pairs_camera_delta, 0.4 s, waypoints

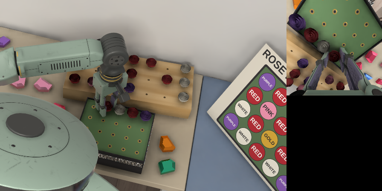R -108 28 1426, -13 59 80, -82 38 -42, 31. Base. Camera 1261, 13 -59 -79

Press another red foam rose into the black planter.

position x=-1 y=+0 z=+1 rotation rx=-0.6 ry=-0.2 rz=+0.0 grip=+11 | base forward=+0 left=+0 turn_left=+0.0
